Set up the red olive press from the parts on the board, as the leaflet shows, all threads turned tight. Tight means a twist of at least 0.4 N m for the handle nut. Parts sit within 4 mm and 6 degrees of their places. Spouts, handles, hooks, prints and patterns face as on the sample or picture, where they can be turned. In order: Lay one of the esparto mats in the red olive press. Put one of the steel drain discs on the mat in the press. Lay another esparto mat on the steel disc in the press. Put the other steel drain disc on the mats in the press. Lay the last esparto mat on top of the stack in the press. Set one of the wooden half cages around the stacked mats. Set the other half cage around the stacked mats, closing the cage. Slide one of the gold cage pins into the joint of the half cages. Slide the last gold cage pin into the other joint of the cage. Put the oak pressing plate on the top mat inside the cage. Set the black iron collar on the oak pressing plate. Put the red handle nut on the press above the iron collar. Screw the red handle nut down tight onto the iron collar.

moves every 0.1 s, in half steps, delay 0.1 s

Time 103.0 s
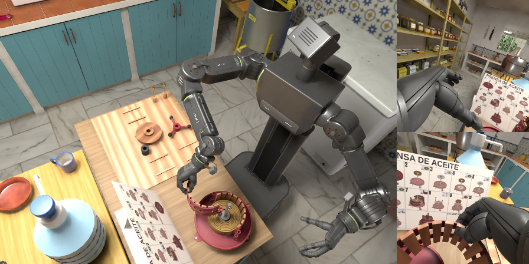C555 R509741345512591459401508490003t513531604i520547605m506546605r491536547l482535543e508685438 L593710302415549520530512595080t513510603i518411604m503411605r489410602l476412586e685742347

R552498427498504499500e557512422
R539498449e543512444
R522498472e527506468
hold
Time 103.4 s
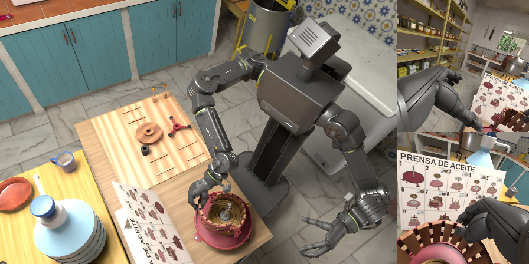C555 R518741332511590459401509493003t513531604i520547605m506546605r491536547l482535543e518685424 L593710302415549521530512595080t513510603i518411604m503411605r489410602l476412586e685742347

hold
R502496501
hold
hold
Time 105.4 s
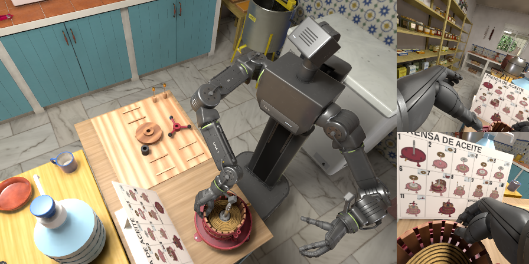C555 R524760333506591459400504495003t513531604i520547605m505546605r491536547l482535543e521694419 L593710302415549521530512595080t513510603i518411604m503411605r489410602l476412586e685742347

hold
R508498508
hold
hold
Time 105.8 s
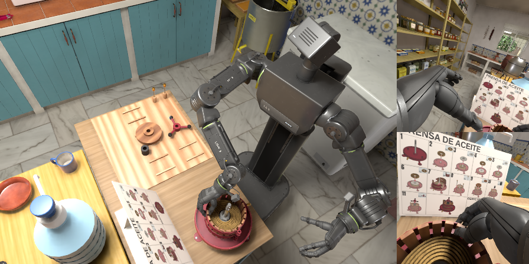C555 R526760334506591459400504495003t513531604i520547605m505546605r491536547l482535543e521694420 L593710302415549521530512595080t513510603i518411604m503411605r489410602l476412586e685742347

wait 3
R498498504
hold
hold
R500498504499500502500
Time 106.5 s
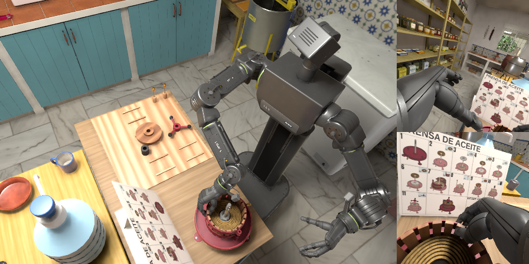C555 R526760334506591459400504495003t513531604i520547605m505546605r491536547l482535543e520694420 L593710302415549521530512595080t513510603i518411604m503411605r489410602l476412586e685742347

hold
hold
R500498504
hold
R500498504500498500500
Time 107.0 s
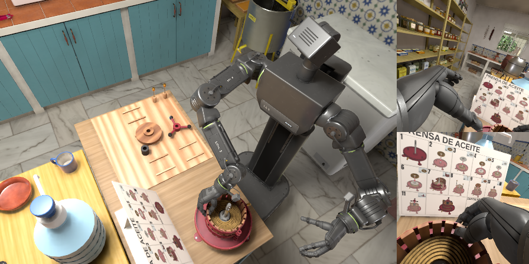C555 R526760334505591459400503495003t513531604i520547605m505546605r491536547l482535543e521694420 L593710302415549521530512595080t513510603i518411604m503411605r489410602l476412586e685742347

hold
hold
R501500503500500500500t506531483i496483491m499486492
Rt502512496i499494498m500495498
Rt500499500i500501500m500501500
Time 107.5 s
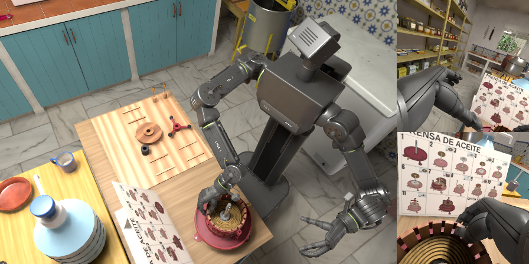C555 R526760334505591459400503494003t513531604i520547605m505546605r491536547l482535543e520694420 L593710302415549521530512595080t513510603i518411604m503411605r489410602l476412586e685742347

hold
Rt500499500i499502500m499502500
Rt500499500i499502500m500502500
Rt500496500i500506500m500506500r500499501l500500501
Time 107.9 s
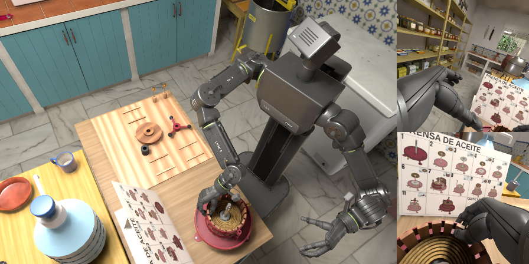C555 R526760334505591459400503494008t513528604i520549606m505548605r491536547l482535543e520694420 L593710302415549521530512595080t513510603i518411604m503411605r489410602l476412586e685742347

Rt500493500i500506500m500507500r500500503l501498502
Rt500495500r500498505l500498504
Rt500498500r500499503l500499503
R500488506r501498503l500500502
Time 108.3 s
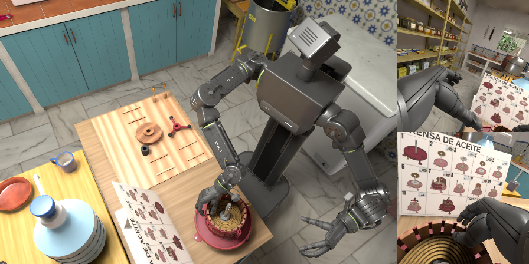C555 R526760334505591459400503494020t513522604i520555606m505555605r491535551l482533546e520694420 L593710302415549521530512595080t513510603i518411604m503411605r489410602l476412586e685742347

R498472510r501499503l501500501
R490456528r500499503l501500501
R483446551l500500501e467458543
R474452574r500500501l500500501e456456559
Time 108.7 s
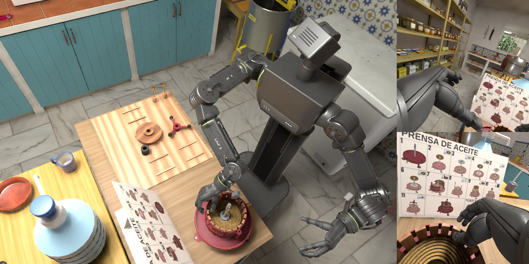C555 R525756336505591459400503494020t513523604i520556606m505556605r492533554l482533547e519692421 L593710302415549521530512595080t513510603i518411604m503411605r489410602l476412586e685742347

R468468586499500502500r500501501l500500501e459452563
R471484579l500500501e468454556
R476494564l500500501e478464543
R485498541l500500501e487480527
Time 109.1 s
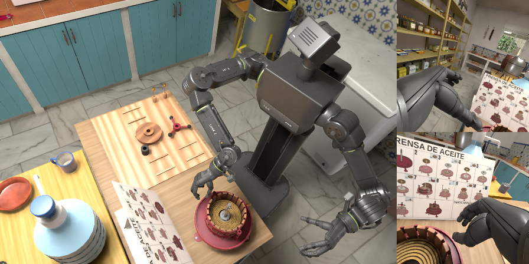C555 R521751348504591458400502494020t513523604i520556606m505556605r492534555l482533549e513685431 L593710302415549521530512595080t513510603i518411604m503411605r489410602l476412586e685742347

Re495488513
Rl501500501
hold
hold
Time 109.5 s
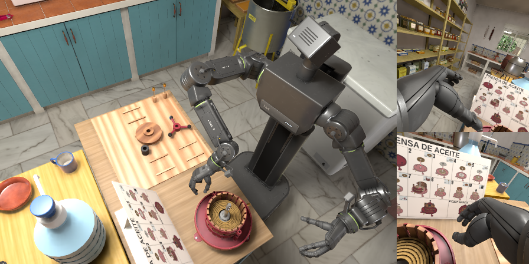C555 R519751352504591458400502494020t513523604i520556606m505556605r492534555l482533550e511682434 L593710302415549521530512595080t513510603i518411604m503411605r489410602l476412586e685742347

hold
Rt500498501i500503501m500498499
Rt499489502i498513502m499489491
Rt499477501i497525501m499482476
Rt500472499i495528498m500484465
Rt500477497i495520496m501492471
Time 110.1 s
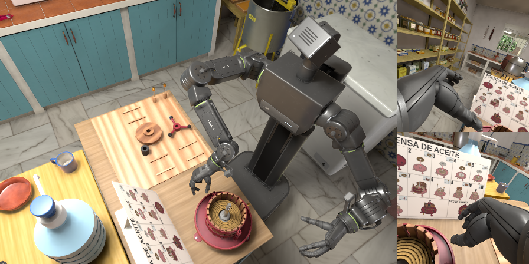C555 R519751352504591458400502495031t512513606i519569608m504544595r492534555l483533550e511681434 L593710302415549521530512595080t513510603i518411604m503411605r489410602l476412586e685742347

Ri496510497m501499483
Ri497504498m501500492
hold
R500498504t500501500i499499500
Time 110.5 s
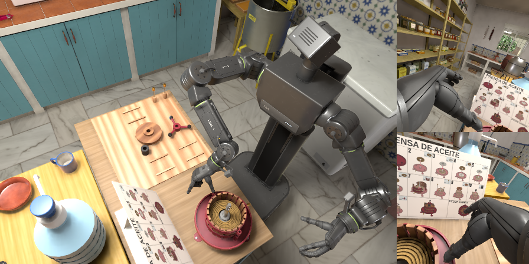C555 R519751352504591458400502495059t512490604i513588604m505537565r492534555l483533550e511681434 L593710302415549521530512595080t513510603i518411604m503411605r489410602l476412586e685742347

R496496516t501507501i500493501m500500499
R489494532t500512501i500487502
R477492560t500514501i500484501
R466488586t500512500i500487500
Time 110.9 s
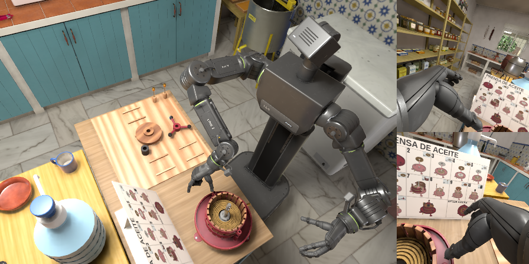C555 R519751354504591458400502495050t513496604i513581605m505536563r492534555l483533550e510681436 L593710302415549521530512595080t513510603i518411604m503411605r489410602l476412586e685742347

R458484610t500511500i500489500e459482604
R453482628t500512500i500489500e462478623
R450480635500500500500t500504500i500496500e466480638
R448480639t501516497i502484497m500500498r500500499l500500499e474486650
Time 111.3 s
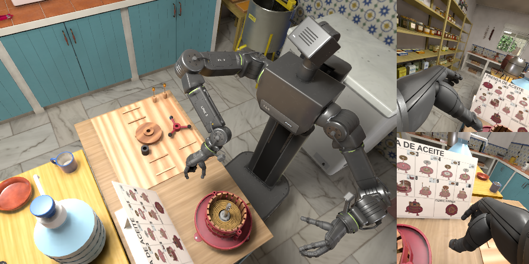C555 R513749369504591458400502495027t513511605i513565605m505537563r492534555l483533550e504679450 L593710302415549521530512595080t513510603i518411604m503411605r489410602l476412586e685742347

R448482641t500500499i500497500m500500499r500499500l500500501e483496660
R447484643500500500500t500503500m500500501e494508669
R447488643t501510499i501491498m499500500r500500499l500500499
R450490641t500498501i500502500m500500501r500501500l500500499e520548686
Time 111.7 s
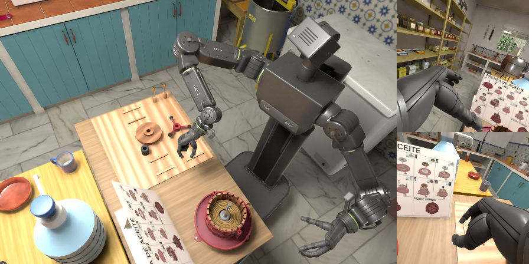C555 R504746390504590458400502494017t513518604i513558605m505536562r492533555l482533550e501677475 L593710302415549521530512595080t513510603i518411604m503411605r489410602l476412586e685742347

R450494641t499499500i499503500l500499500e537574691
R450496640500500500500t499495501r500500501l500500501e557594684
R448500641e577600678
R447504643
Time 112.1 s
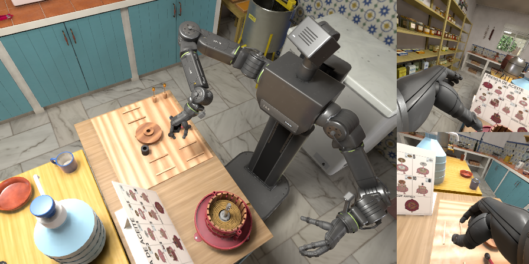C555 R496744412505590457400502494016t512519604i513559605m505536563r492534555l482532550e505687506 L592710302415549521530512595080t513510603i518411604m503411605r489410602l476412586e685742347

R447506643
R447508643
R449512643499500502500
R450514641
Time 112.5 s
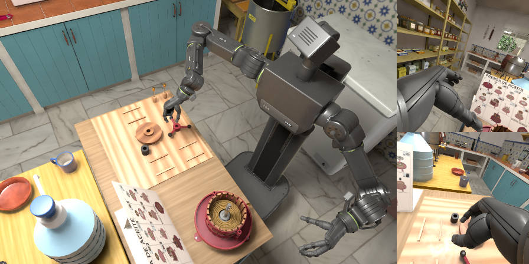C555 R487745435505590457400502494017t512518605i512560605m505536563r492534556l482533550e522702530 L592710302415549521530512595080t513510603i518411604m503411605r489410602l476412586e685742347

R448516641e615550568
R448516641e604540552
R448516641e589532537
R448516641
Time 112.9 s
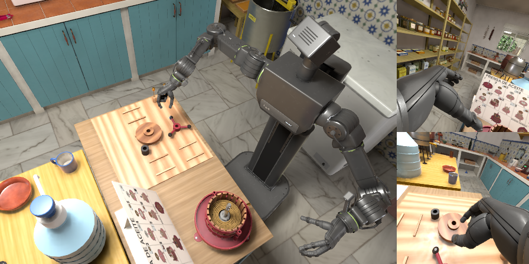C555 R478748457504590457400502494017t512518605i512560605m505536563r492534556l482533550e540710542 L592710302415549521530512595080t513510603i518411604m503411605r489410602l476412586e685742347

R450516641501500503500
R450516640e551506517
R448516639e537506511
R448516639499502502500e524508506
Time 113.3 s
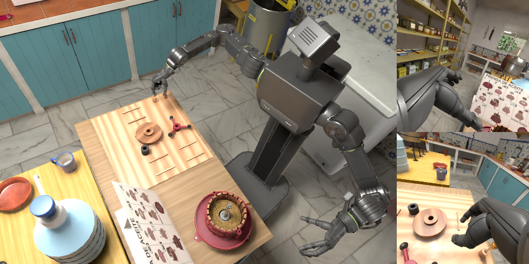C555 R470750479504590457400501494017t512518605i512560605m505536563r492534556l482533550e551712546 L592710302415549521530512595080t513510603i518411604m503411605r489410602l476412586e685742347

R452514631e513512501
R455514622
R464510597501500503500
R474508572
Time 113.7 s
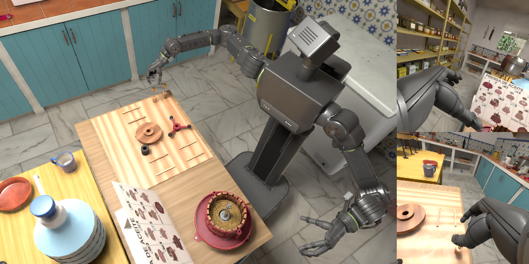C555 R462753500503590456400501494017t512518605i512560605m505536563r492534556l482533550e554714547 L592710302415549521530512595080t513510603i518411604m503411605r489410602l476412586e685741347

R484504543
hold
R499500508
hold
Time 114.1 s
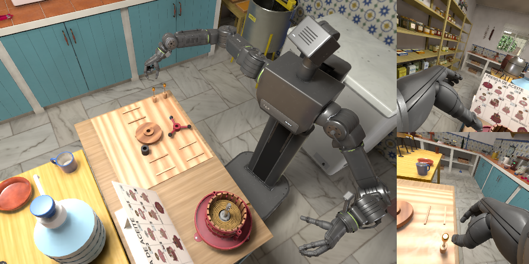C555 R458754509503590456400500494017t512518605i512560605m505536563r492534556l482533550e553715546 L592710302415549520530512595080t513510603i518411604m503411605r489410602l476412586e685742347

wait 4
R503498499
hold
hold
hold
R504508491
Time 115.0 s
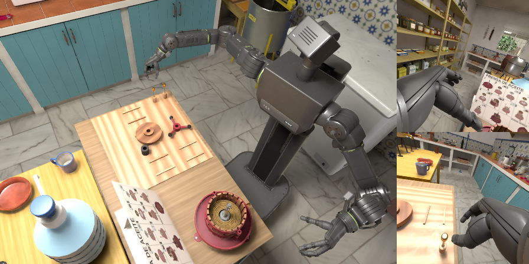C555 R458754510503590456400500494017t512518605i512560605m505536563r492534556l482533550e553715546 L592710302415549520530512595080t513510603i518411604m503411605r489410602l476412586e685741347

R507520483498500499500
R509536473
R510548470
R510554472
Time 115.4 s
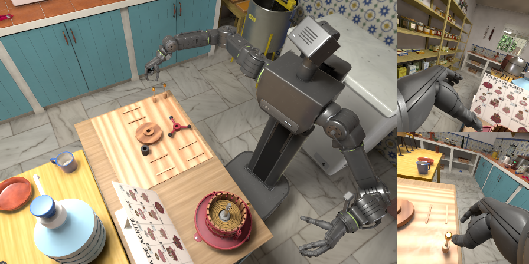C555 R459758507503590456400501494017t512518605i512560605m505536563r492534556l482533550e553715546 L592710302415549520530512595080t513510603i518411604m503411605r489410602l476412586e685741347

R508556480e500516496
R505548487
R503538493
R502524496
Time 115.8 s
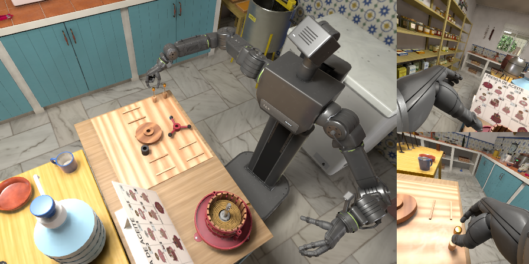C555 R460766503503590456400501494017t512518605i512560605m505536563r492534556l482533550e553717546 L592710302415549520530512595080t513510603i518411604m503411605r489410602l476412586e685741347

hold
R503504499
hold
hold
hold
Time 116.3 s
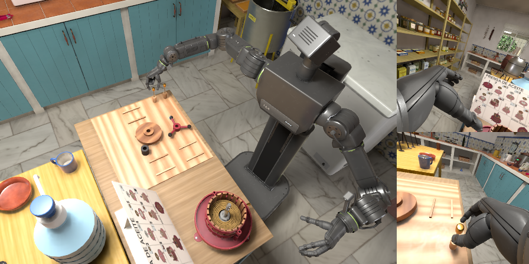C555 R460769503503590456400500494017t512518605i512560605m505536563r492534556l482533550e552717545 L592710302415549520530512595080t513510603i518411604m503411605r489410602l476412586e685741347

Rt500506500i500496501
hold
Rt500506500i500495500
Rt500505500i500493500
Rt500505500i501493500
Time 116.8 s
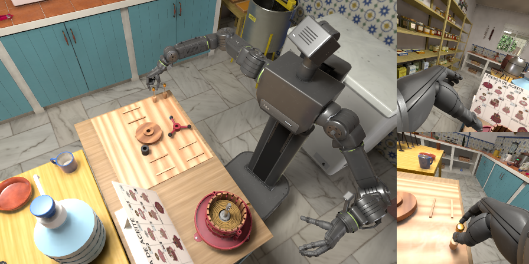C555 R460769503503590456400501494010t512524605i513556606m505536563r492534556l482533550e552717545 L592710302415549520530512595080t513510603i518411604m503411605r489410602l476412586e685741347

Rt500505500i501494500
Rt500503499i501495499
Rt501510497i502489496m500500498r500500498l500500499
Rt502516494i503483493m500500497l500500498
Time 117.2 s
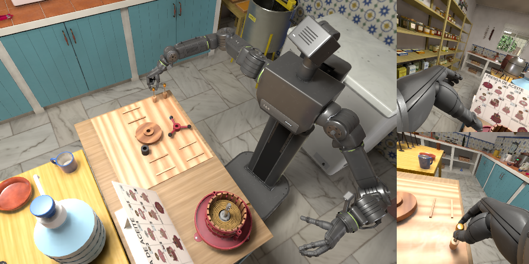C555 R460769503503590456400501494005t513526605i513552606m505536563r492534556l482533550e552717545 L592710302415549520530512595080t513510603i518411604m503411605r489410602l476412586e685741347

Rt502519493i503482493r500500497l501500498
R502490501t502520493i502482493m500500497l501500498
R502474501t502519493m500500497r500500498l501500498
R502448501t502513496i502487495r500500498
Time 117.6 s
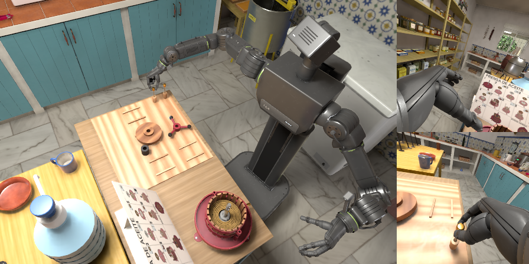C555 R460769503503590456400501494003t512528604i514550606m505537559r492534553l483533548e552717545 L592710302415549520530512595080t513510603i518411604m503411605r489410602l476412586e685741347

R502418501t502508497i502491497m500500497r500500498l500500498
R508406480500498500500r500500498l500500498
R521412446500492500500i501491497m500500497r500500498e500484504
R533432412500488500500t501511497i501489497r500500498l500501498e495486502
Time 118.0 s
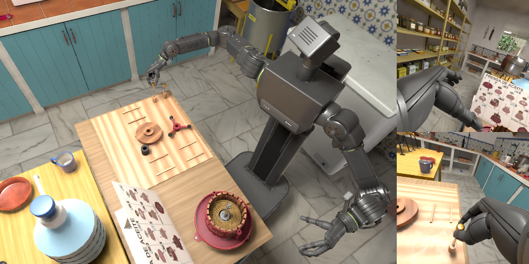C555 R460758502503590456400501494004t513527604i514551606m505537556r492534551l482533546e553714546 L592710302415549520530512595080t513510603i518411604m503411605r489410602l476412586e685741347

R543454388500484500500t501513496i501488496m500501498r500501498e489488500
R547470372499482502500t501515496i502486495e478488495
R550480365497480501500t502516495i503484494m500501499l500501499e467488491
R551484363498480499500t502518494i503482493r499501499e458488487
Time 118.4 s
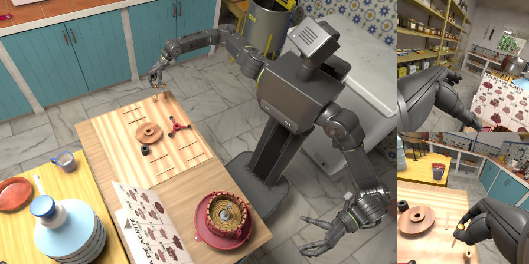C555 R466750487506590457401500487004t513527604i513551606m506537554r492534548l482534544e551712546 L592710302415549520530512595080t513510603i518411604m503411605r489410602l476412586e685742347

R551484363498480499500t502519493e449484483
R551484363500480500500e438482476
R553484364500480500500r500501499e432480471
R553484364500480500500
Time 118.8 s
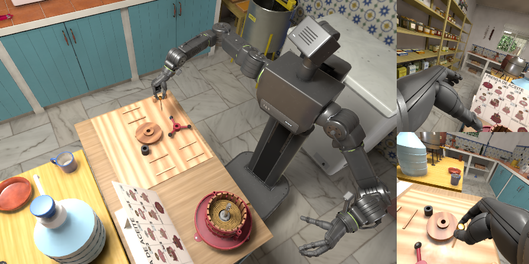C555 R473747465511590457403500476004t513528604i513550606m506538553r491535547l482535543e544710544 L592710302415549520530512595080t513510603i518411604m503411605r489410602l476412586e685741347

R551482363498480499500
R551482363498480499500
R553482364498480499500
R553484364499480502500
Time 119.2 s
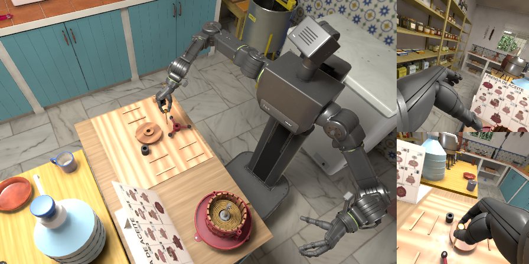C555 R481745443515590459406501466004t513528604i513550606m506538553r492536547l482535543e530705537 L592710302415549520530512595080t513510603i518411604m503411605r489410602l476412586e685742347

R553484364499480502500
R554484365499480502500
R556482365498480499500e418446385
R558480366498480499500
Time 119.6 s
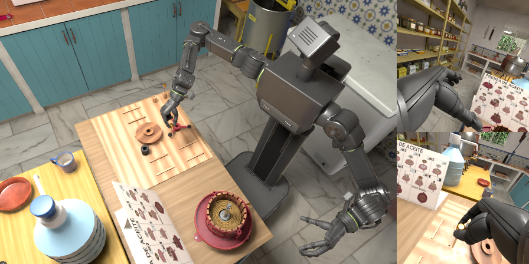C555 R489742421519590461410500456004t513528604i513550606m506538553r492536547l482535543e515697523 L592710302415549520530512595080t513510603i518411604m503411605r489410602l476412586e685742347

R561480369498480499500
R568478373499480502500
R574478375499480502500
R580476377498480499500e468462365
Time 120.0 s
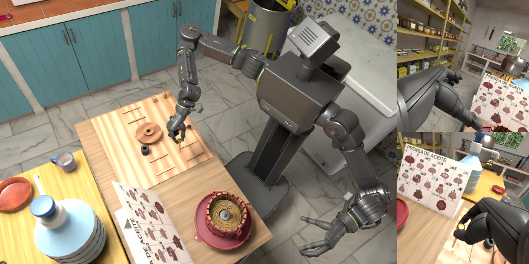C555 R499740400524590463416500446004t513528604i513550606m506538553r492536547l482535543e504689504 L592710302415549520530512595080t513510603i518411604m503411605r489410602l476412586e685742347

R586476382498480499500e478464367
R590474388498482499500e488466369
R595472392499482502500e496472370
R598472396498480499500e506474372
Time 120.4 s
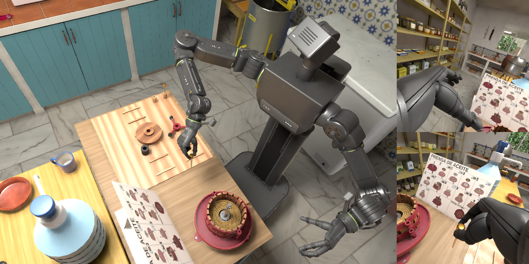C555 R512736380528590466422500437004t513528604i513550606m506538553r492536547l482535543e500683483 L592710302415549520530512595080t513510603i518411604m503411605r489410602l476412586e685742347

R600472396498480499500e514476374
R603472400498480499500e523474377
R603470400498480499500e531476379
R603470400500480500500e540478378
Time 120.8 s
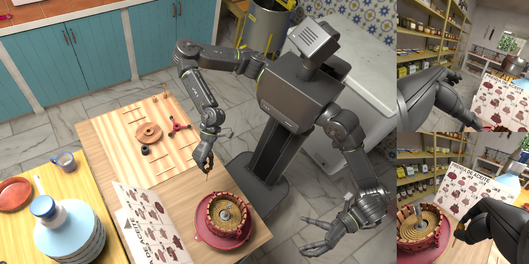C555 R527732363531590469429500429004t513528604i513550606m506538553r492536547l482535543e501679462 L593710302415549520530512595080t513510603i518411604m503411605r489410602l476412586e685742347

R603470400499480502500e545484382
R601472399497482501500e553488383
R596476395498482499500e560494387
R584484388498482499500
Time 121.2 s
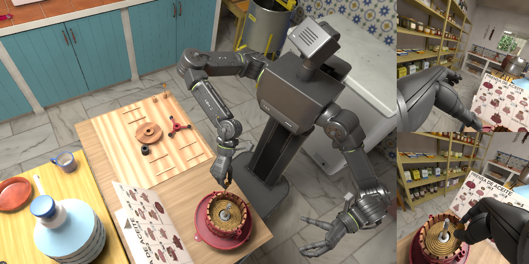C555 R544727346534590473437500422004t513528604i513550606m506538553r492536547l482535543e508676443 L593710302415549520530512595080t513510603i518411604m503411605r489410602l476412586e685742347

R567492376498484499500i503481492
R548502375498486499500
R529512380497490501500
R516514398497492501500e563556422
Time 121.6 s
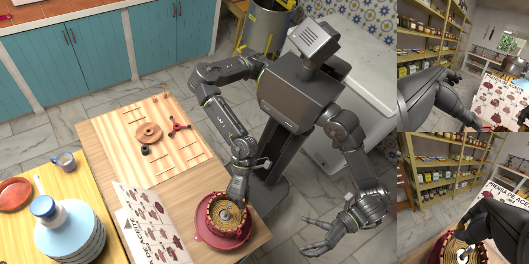C555 R556726327537590477445501416004t513528604i513550606m506538553r492536547l482535543e519678425 L593710302415549520530512595080t513510603i518411604m503411605r489410602l476412586e685742347

R506514422e551556441
R501510451e533550462
hold
R495502491498500499500
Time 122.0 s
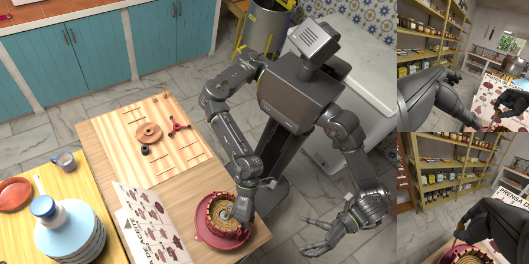C555 R558728313537590478448501414004t513528604i513550606m506538553r492536547l482535543e528686415 L593710302415549521530512595080t513510603i518411604m503411605r489410602l476412586e685742347

Rt501513496i502487495
Rt500508498i501491497
hold
hold
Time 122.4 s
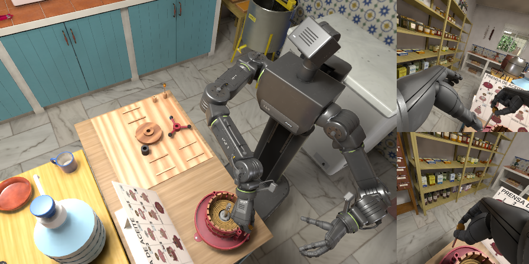C555 R558729311538590478448500414005t513527604i513551606m506538553r492536547l482535543e528688414 L593710302415549521530512595080t513510603i518411604m503411605r489410602l476412586e685742347

hold
hold
R497498507
hold
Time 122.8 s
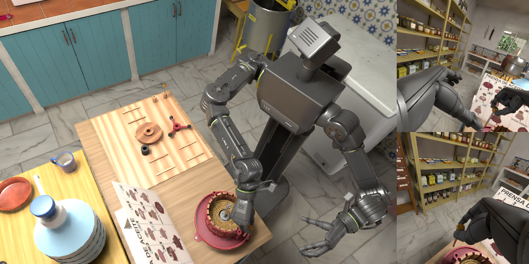C555 R558729311538590477448500414005t512527605i513550606m506538553r492536547l482535543e528688414 L593710302415549521530512595080t513510603i518411604m503411605r489410602l476412586e685742347

hold
hold
hold
R497500512
R493504521e485510509
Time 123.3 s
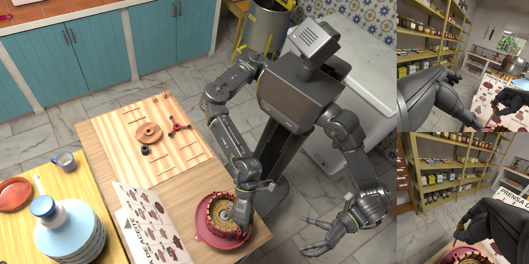C555 R557729312538590477448500414005t512527605i513550606m506538553r492536547l482535543e528688414 L593710302415549521530512595080t513510603i518411604m503411605r489410602l476412586e685742347

R491508527e479518515
R488510528e478520517
R491512522e482522512
R494512515e491514507
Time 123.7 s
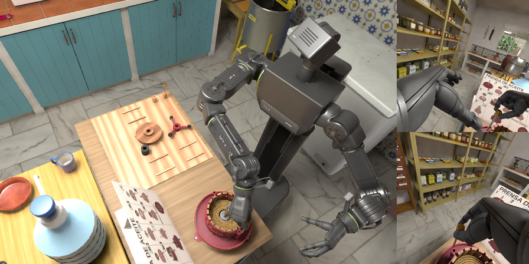C555 R556730315538590477448500414005t512527605i513550606m506538553r492536547l482535543e525689416 L593710302415549521530512595080t513510603i518411604m503411605r489410602l476412586e685742347

R498510510e495512502
Re500504500
hold
Rt502510497r500500501
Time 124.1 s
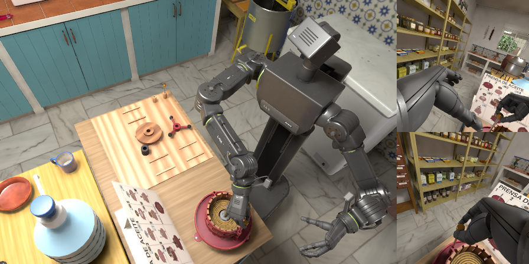C555 R555732316538590477448500414005t512527605i513550606m506538553r492536547l482535543e523691417 L593710302415549521530512595080t513510603i518411604m503411605r489410602l476412586e685742347

hold
hold
hold
hold
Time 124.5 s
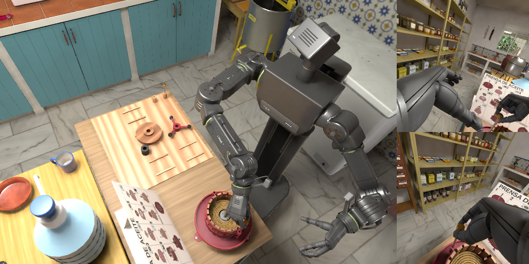C555 R555732316538590477448500414005t513527605i513551606m506538553r492536548l482535543e523691418 L593710302415549521530512595080t513510603i518411604m503411605r489410602l476412586e685742346

R499502502
R499504502
R499508502
R500510504
R500512504
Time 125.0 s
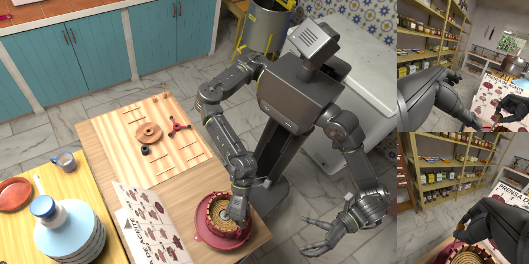C555 R555733316538590477448500414005t513527605i513551606m506538553r492536548l482535543e523691417 L593710302415549521530512595080t513510603i518411604m503411605r489410602l476412586e685742346

R501512503
R499510502
R499508502
R499508502
